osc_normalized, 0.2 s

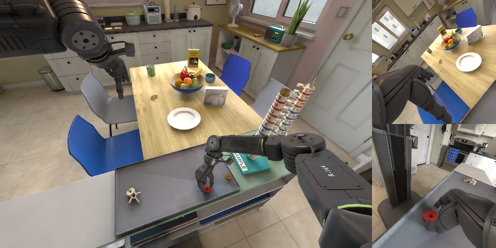R 385 -139 17, -41 -16 -90, -37 93 0, 16, tips 13 19 105, 13 59 106, 5 37 62, -8 34 55, -18 32 49. L 555 120 435, 0 0 -100, -100 0 0, 81, tips 13 10 103, 18 -89 104, 3 -90 105, -11 -90 102, -24 -88 86. Base. Head -8 44. Camera 135 -11 664, 71 -10 -70, -14 -99 0

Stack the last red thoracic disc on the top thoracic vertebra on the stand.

[0.000, 0.000, 0.000, 0.000, 0.000, 0.000, 0.97, 0.004, 0.034, -0.005, 0.004, -0.010, -0.010, 0.000, 0.000, -0.013, 0.000, 0.002, -0.008, -0.002, 0.006, -0.007, 0.000, 0.000, 0.000, 0.000, 0.000, 0.000, -1.00, 0.000, 0.000, 0.000, 0.000, 0.000, 0.000, 0.000, 0.000, 0.000, 0.000, 0.000, 0.000, 0.000, 0.000, 0.000, 0.000, 0.000, 0.000, 0.000, 0.000]
